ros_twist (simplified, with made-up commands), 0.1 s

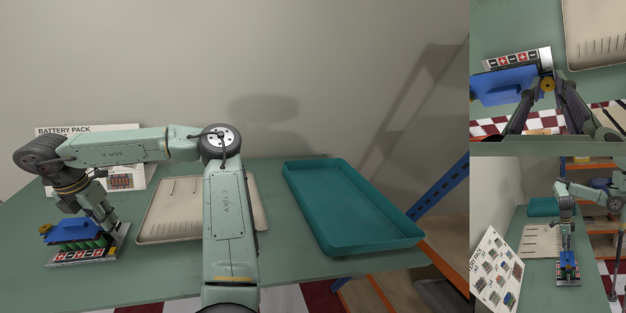R 569 346 123, 1 0 -100, -21 -98 0, 24. Base. Camera 243 -11 560, 81 -10 -58, -12 -99 0

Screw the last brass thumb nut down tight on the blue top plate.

twist: {linear: {x: 0.000, y: 0.000, z: 0.000}, angular: {x: 0.00, y: 0.00, z: 0.00}}
gripper: {position: 0.000}
cmd_vel: {linear: {x: 0.000, y: 0.000}, angular: {z: 0.00}}
